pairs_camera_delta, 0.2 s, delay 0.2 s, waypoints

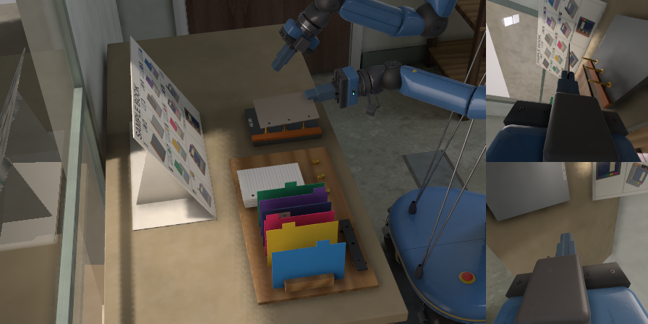R 93 -264 1864, -59 71 40, -79 -39 -48, 0. L 170 -167 1735, -96 25 -13, 8 69 72, 1. Base. Camera 1109, -5 -77 -64

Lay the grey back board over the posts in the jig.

R: position x=+0 y=+0 z=+0 rotation rx=-0.1 ry=+0.0 rz=+0.0 | L: position x=-3 y=-10 z=+66 rotation rx=-6.1 ry=-0.4 rz=+2.2 grip=-1 | base forward=+0 left=+0 turn_left=+0.0
